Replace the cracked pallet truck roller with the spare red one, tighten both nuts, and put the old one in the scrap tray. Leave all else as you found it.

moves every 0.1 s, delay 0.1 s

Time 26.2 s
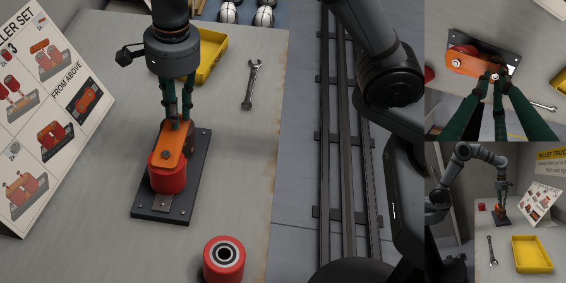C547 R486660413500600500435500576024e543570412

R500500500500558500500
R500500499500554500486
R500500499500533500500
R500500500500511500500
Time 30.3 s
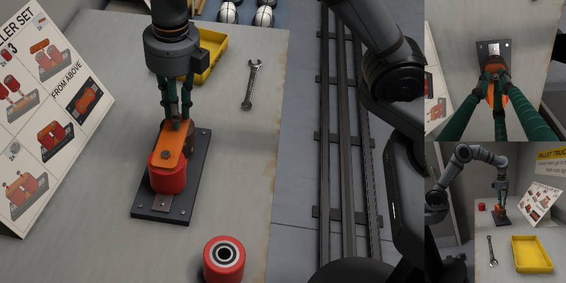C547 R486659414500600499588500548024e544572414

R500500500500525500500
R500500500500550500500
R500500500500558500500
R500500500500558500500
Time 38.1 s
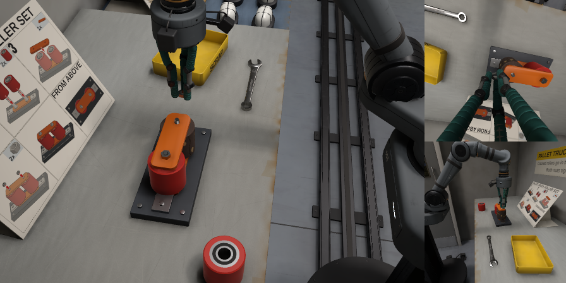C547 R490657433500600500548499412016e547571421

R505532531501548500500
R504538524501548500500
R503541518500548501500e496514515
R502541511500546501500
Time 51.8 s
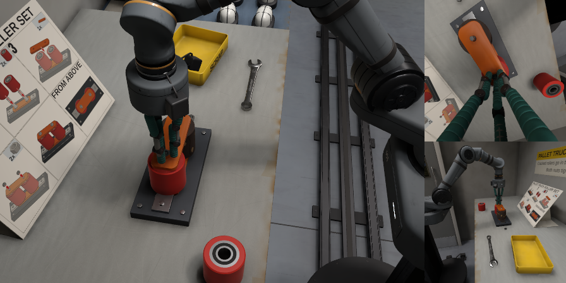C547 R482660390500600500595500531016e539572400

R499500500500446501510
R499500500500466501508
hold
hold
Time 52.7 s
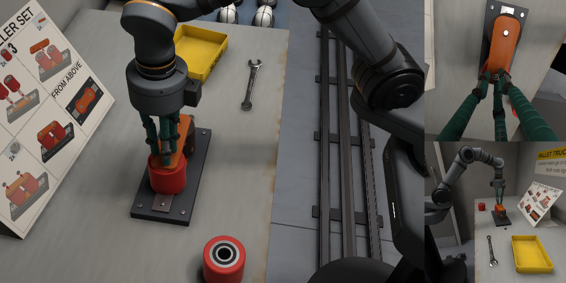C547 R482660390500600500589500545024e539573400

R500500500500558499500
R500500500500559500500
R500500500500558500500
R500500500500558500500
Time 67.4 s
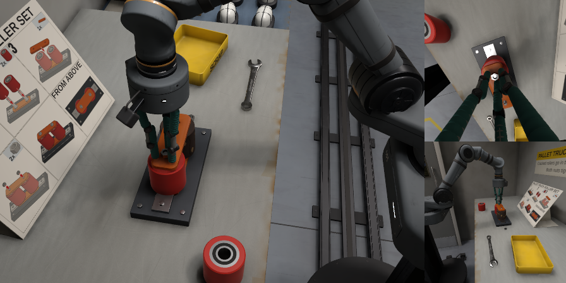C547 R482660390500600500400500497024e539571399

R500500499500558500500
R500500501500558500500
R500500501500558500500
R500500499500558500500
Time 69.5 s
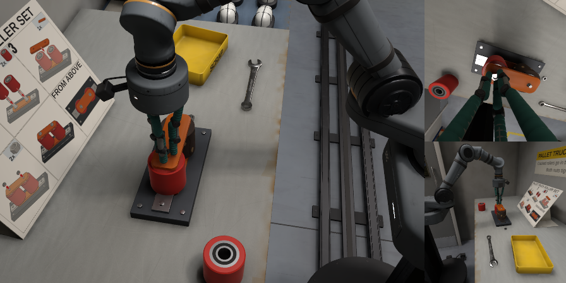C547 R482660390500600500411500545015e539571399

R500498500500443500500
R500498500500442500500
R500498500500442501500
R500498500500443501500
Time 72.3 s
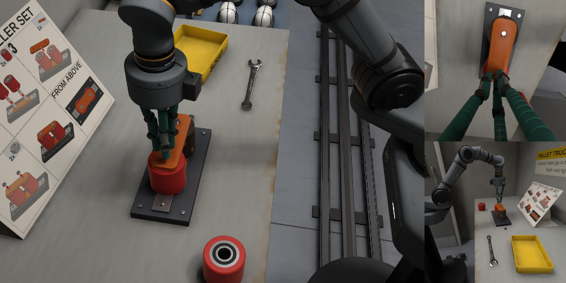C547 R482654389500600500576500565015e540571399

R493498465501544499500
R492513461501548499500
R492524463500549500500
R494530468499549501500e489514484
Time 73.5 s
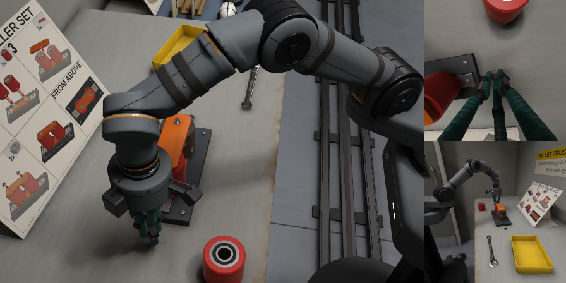C547 R477687359501600500531500405015e526588381

R500508500500501501514
R500503500500500500500
hold
hold
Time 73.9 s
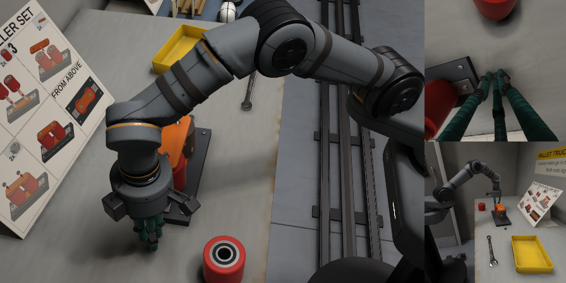C547 R476688359500600500530500404026e526589381

hold
hold
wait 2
R501492501500504500540
R501479502500510500540
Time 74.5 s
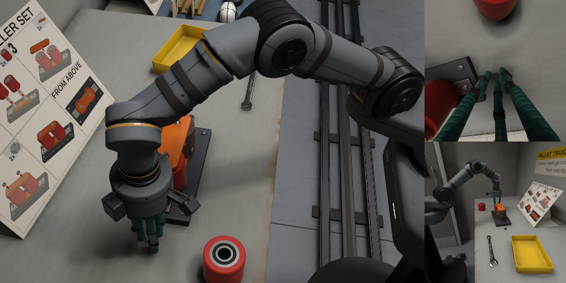C547 R477687359500600500527500404031e526588381

R502464505500525500540
R503456511500540499540
R505456520500547499540
R507460529500549500536
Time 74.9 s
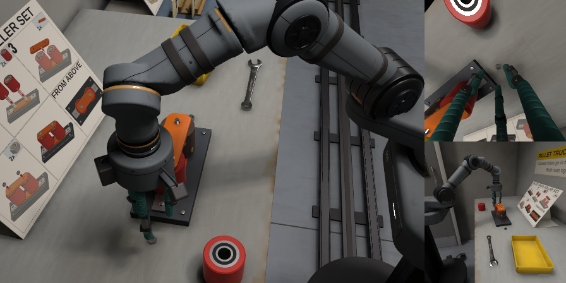C547 R478669364500600500474500403063e532579385

R510465537500550499500
R511470542500550499500
R514478545500550498500e516489527
R513483547500549499500e516492528
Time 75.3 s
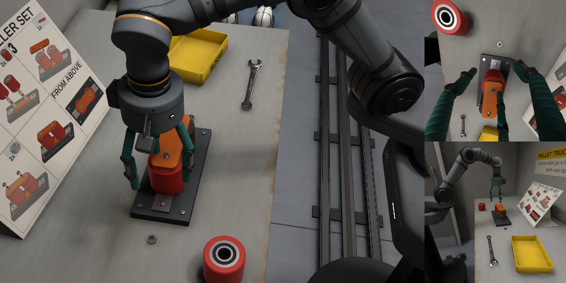C547 R482656382499600500414499448090e540571396

R513491548500548499500
R511500544500545499500
R507513529501532499500
R504523514501518499500
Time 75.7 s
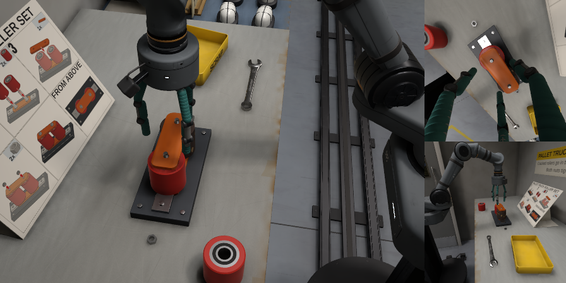C547 R487656400500600500401500510090e545569406

R501523504500508499500
R500517501500502500472
R500508500
R500502500
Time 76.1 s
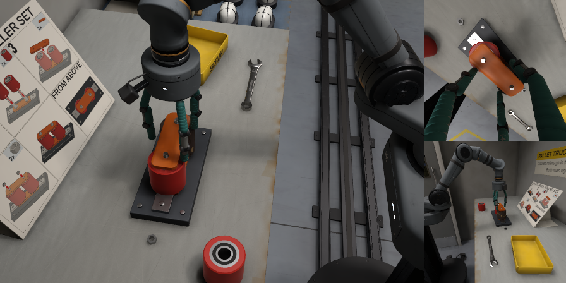C547 R487663401500600500402500517082e543571407

hold
hold
hold
hold
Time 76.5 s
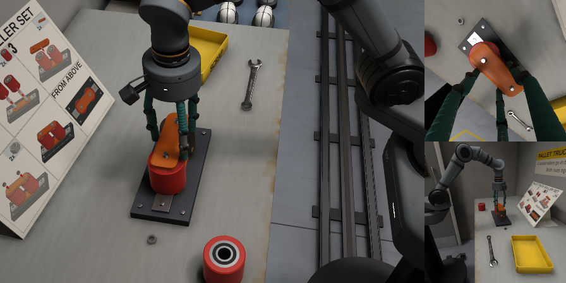C547 R487663401500600500401500517074e543571407

hold
hold
hold
R500489500
R502476500
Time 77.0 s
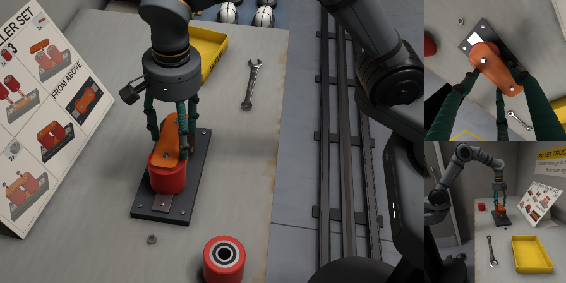C547 R487662401500600500401501517073e544571407

R513467498
R527465496
R540478493
R547497491
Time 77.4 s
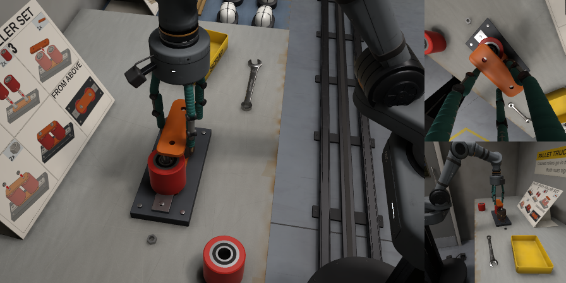C547 R495650400499600500401499517073e556563407

R545517492
R538531494
R528541495
R519546497e495507501
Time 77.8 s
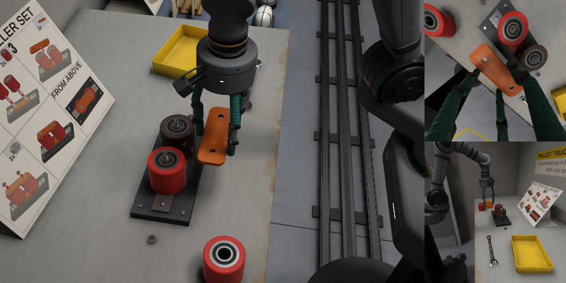C547 R514662397499600500401500517073e566560408

R512548498
R508546499500501500500
R504537500
R501527500
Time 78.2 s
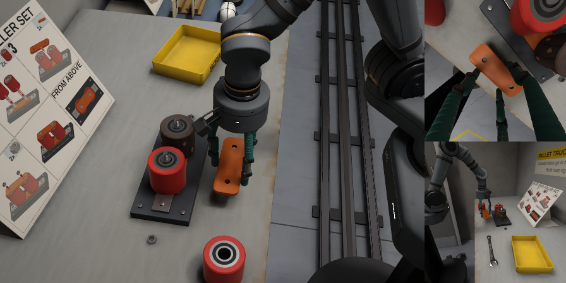C547 R518681396501600500402501518073e558566407

R500518500
R500512500500500501515
R500506500
hold
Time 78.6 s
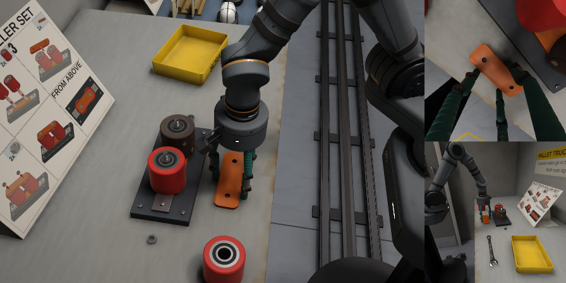C547 R518688396500600500402500518078e554568406

hold
hold
hold
hold
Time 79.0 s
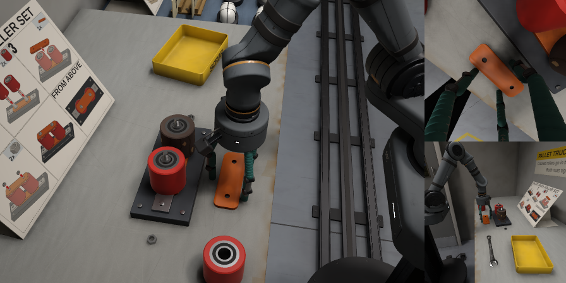C547 R518689396500600500402500518087e554568406

hold
R500491500500499500506
R500478501500499501500
R498464502501499505500
R495455503502498508500
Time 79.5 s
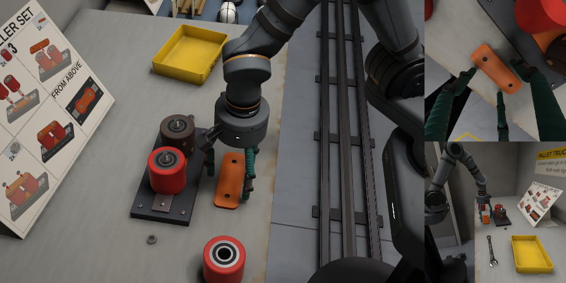C547 R518682396498600500401498517095e562564407

R490452505503498509500
R483453509503498509500
R477457513503498508500
R471461516503498509500
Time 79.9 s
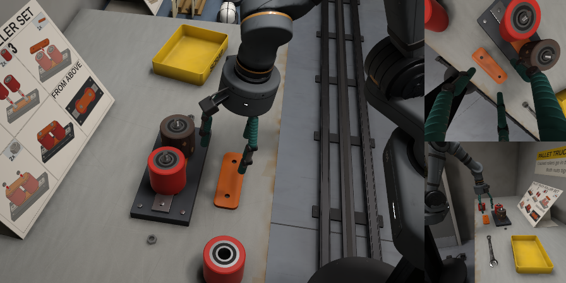C547 R512661399483599503402483513095e575558411

R464468519504498509500
R459476522504498509500
R457491523504498510500
R459507523503498510500
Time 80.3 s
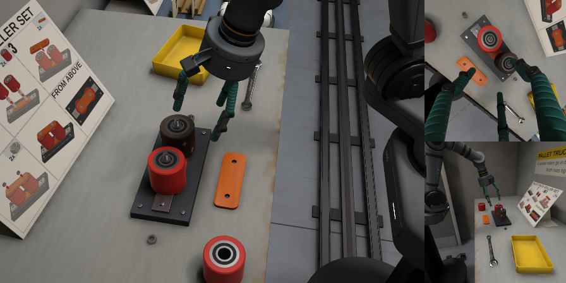C547 R496648408470595507405469509095e573559412

R472523516503499508500
R487535508502499505500e485509503
R496540501e485511502
R500538500
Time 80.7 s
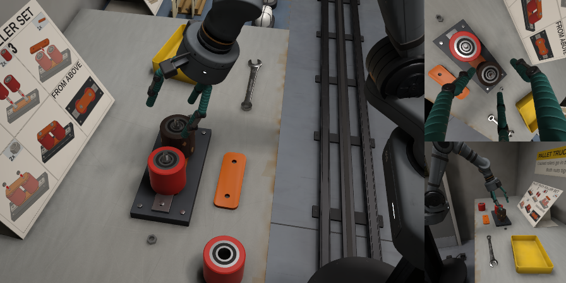C547 R486662414461592510408461506095e565563413

R501529499500500501500
R500518500
R501508500
hold
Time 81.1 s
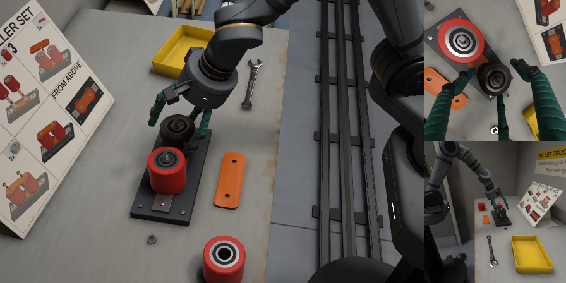C547 R486671413461591510409460506095e561565413

hold
hold
R500500500500500500467
hold
hold
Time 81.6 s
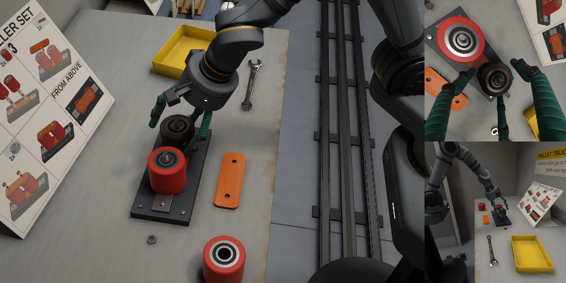C547 R486671413461591510409460506091e561565413

hold
hold
hold
hold
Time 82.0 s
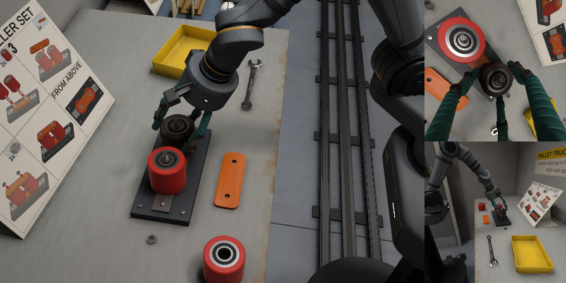C547 R486671413461591509409460506078e561565413

hold
R500495501
R500484501
R500467501
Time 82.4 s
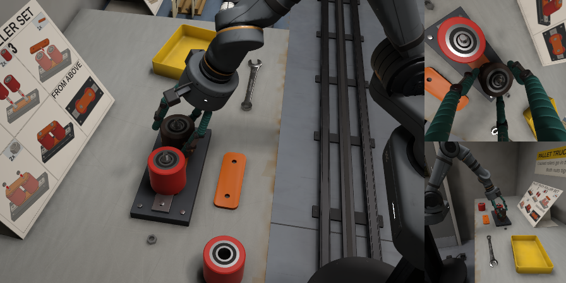C547 R486670413461592509408460506078e562565413

R500453501
R500447502
R500446506500501501500
R501456519501504500500
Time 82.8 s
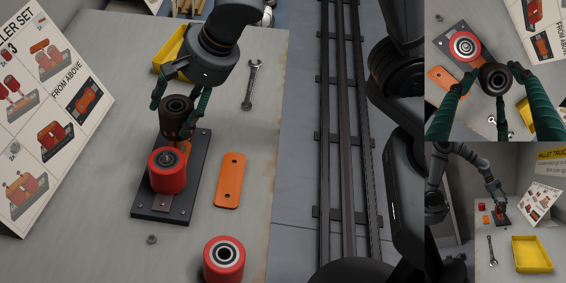C547 R486648415461592509408461507078e571560414

R501475535500506500500
R500491549500508501500
R501498554500509501500
R503501553500508500500
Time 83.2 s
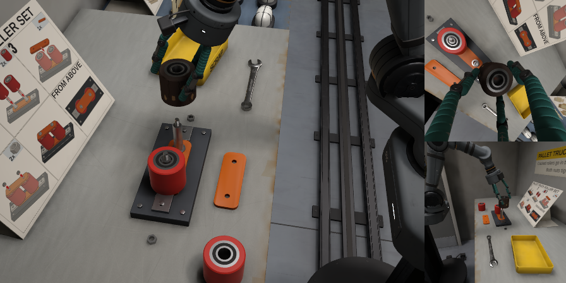C547 R486642431463592513409461516078e572560419

R503503551501508500500
R502505552501509500500
R502506552501509501500
R502507551501508501500
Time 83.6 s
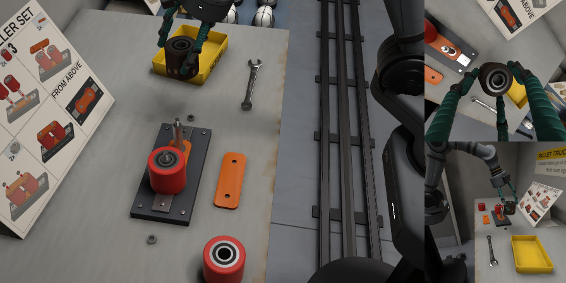C547 R487646457466592518412462529078e568563427

R503507551501508501500e493512524
R503508551501509501500
R503510551501508501500
R502512550501508501500
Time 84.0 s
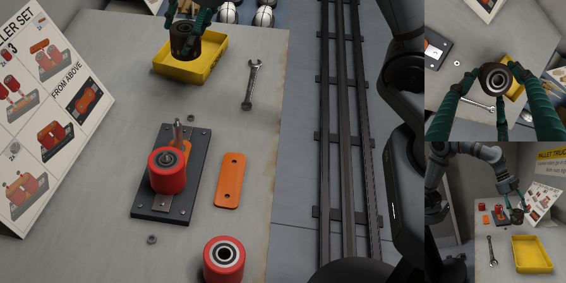C547 R489650477468592522416462538078e564569438

R502513549501509501500
R502515546501508501500
R502517541502507501500
R501516531502506501500
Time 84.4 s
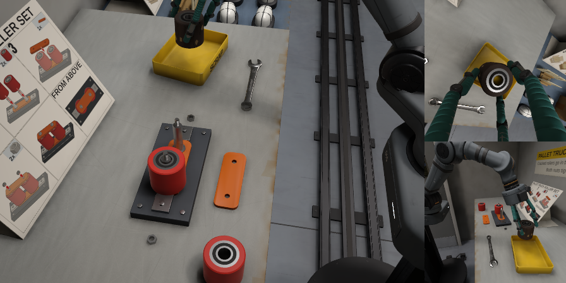C547 R490659501471592526422461549078e559577448

R500512517501504501500
R499506506501502501500
R500501500
hold
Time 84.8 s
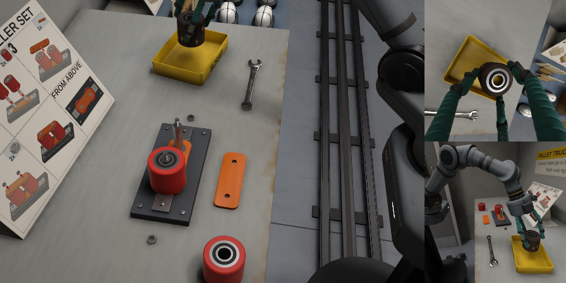C547 R490663506471591528425460552078e558580451

hold
hold
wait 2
R500497499
hold
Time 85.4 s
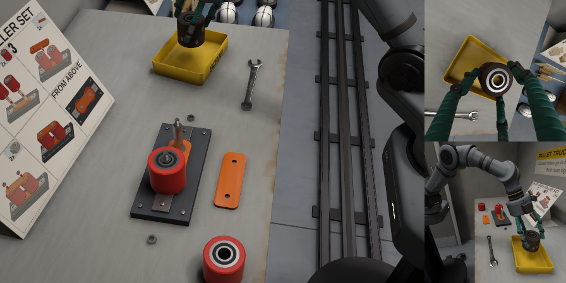C547 R490663506471591528425460552078e558579451

R500497499
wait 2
R501509499
R501520499
R501527500
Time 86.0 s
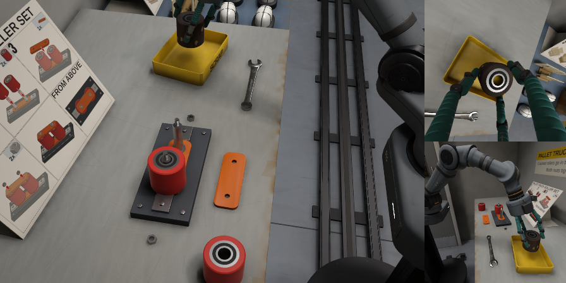C547 R490666505471591528425460552078e557581452

R500526500
R501519499
R501512499500500500520
R501505500
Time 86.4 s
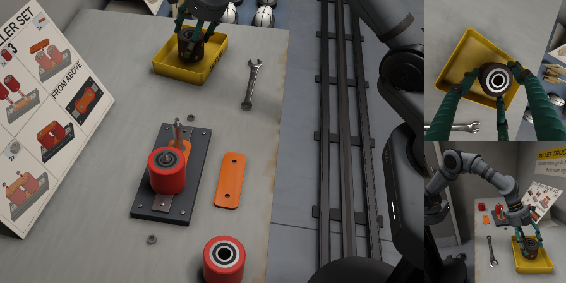C547 R489677506470591529425459552080e555584453

hold
hold
R501501499
hold
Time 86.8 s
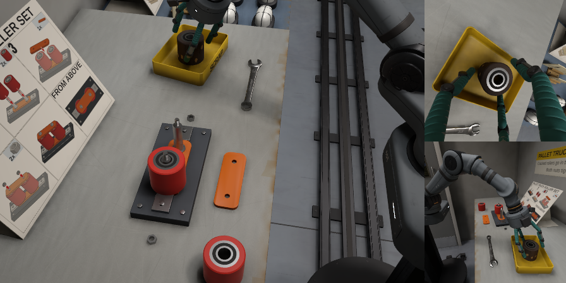C547 R489678506471591528425460552098e555584453

hold
hold
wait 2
R500501501
hold
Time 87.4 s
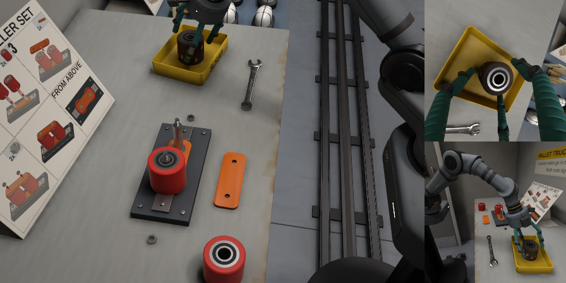C547 R490678506471591528424460552098e555584453

hold
hold
R500488500
R501475498500500500504
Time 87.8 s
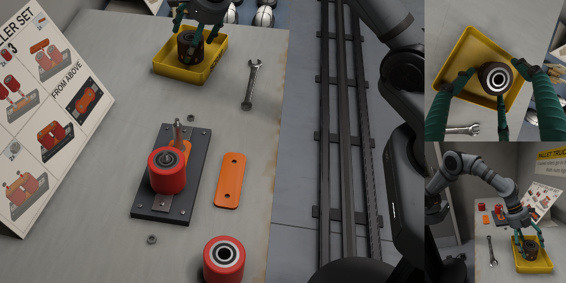C547 R489674506471591528425460552098e555584453

R502464491500498499500
R502461482500496498500
R503471466499493497500e512481481
R505484452499491497500e514481477
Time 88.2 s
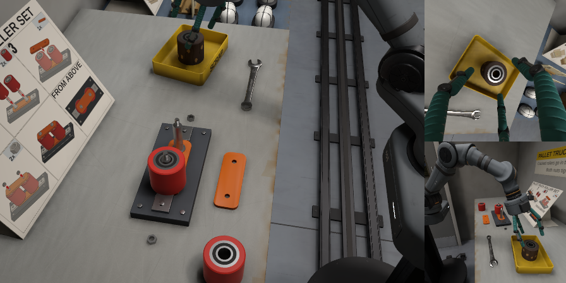C547 R491660495471592526420462546102e560575447

R507491446499490497500e514481475
R507494444499489496500
R507496444499489496500
R506497444498489496500
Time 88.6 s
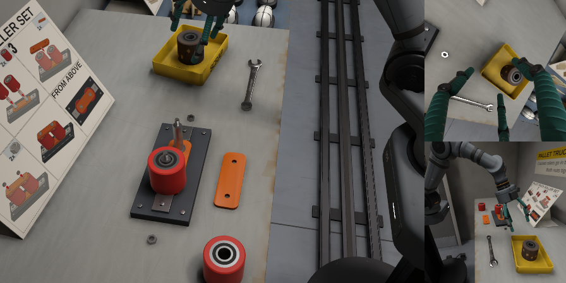C547 R494658474471593522413465534102e566567435

R507497444498489497500
R507498444498489497500
R507499444499489497500
R506499444499489497500
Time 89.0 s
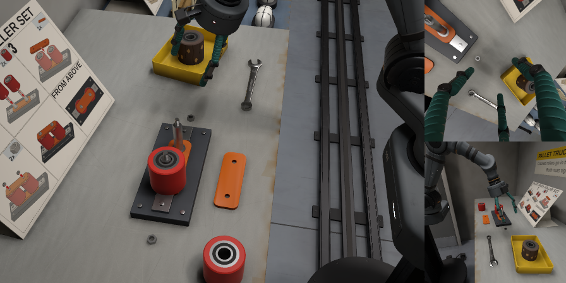C547 R497656449471594516407468519102e571562425

R507499444498489497500
R507499444498489497500
R507500444498489498500
R507501444498489498500
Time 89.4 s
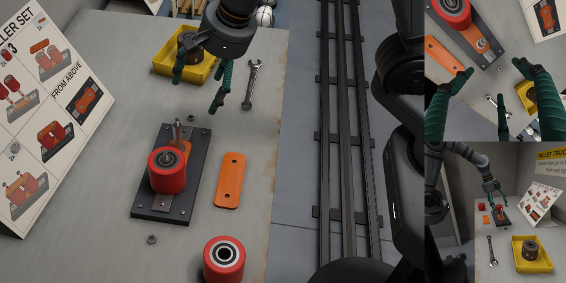C547 R500656425472595510404471504102e575559417

R507501445499489498500
R506501445499489498500
R506501445498489498500e498501488
R507501445498489498500
